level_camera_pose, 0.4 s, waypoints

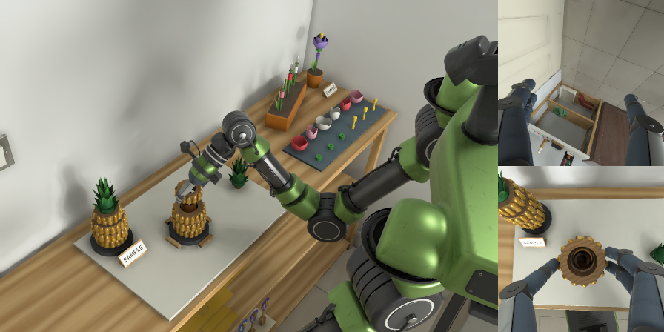R -87 983 996, -35 91 23, 54 0 84, 64, tips 0 -40 145, 12 42 147, -12 41 146. L -328 1082 293, -45 88 -16, 82 33 -47, 126, tips 0 75 145, 12 -74 147, -12 -74 147. Camera 1953, 5 67 75, 100 -7 0
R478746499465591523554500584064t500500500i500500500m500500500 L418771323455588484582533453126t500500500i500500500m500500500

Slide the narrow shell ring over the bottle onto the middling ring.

R478755499465591523554500584050t500513498i500489499m500489499 L418770323455588484582533453126
